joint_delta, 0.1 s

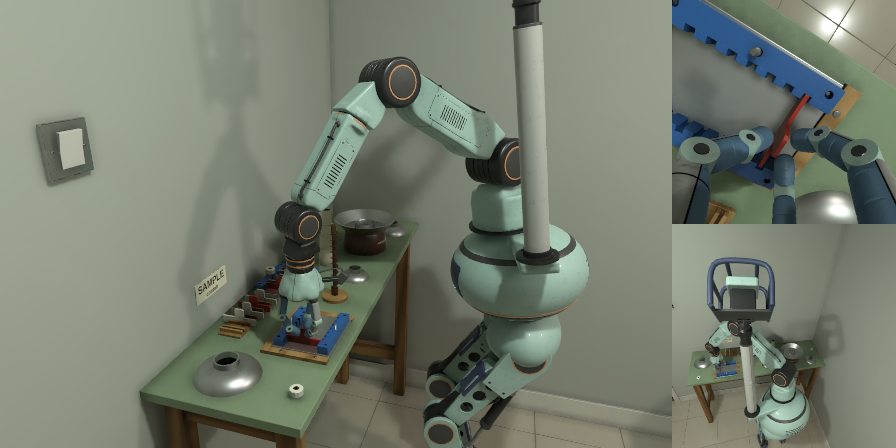R joints -41 46 92 -12 38 -32, 390 350 52, 0 -4 -100, 14 99 -4, 17, tips 0 -19 147, 13 7 146, -13 8 146. Torso joints 265. Base. Camera 126 1280 634, 19 -92 -33, -98 -19 -2

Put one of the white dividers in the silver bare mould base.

R500500500500500500503t500501499i502501500m498501500 B500500500
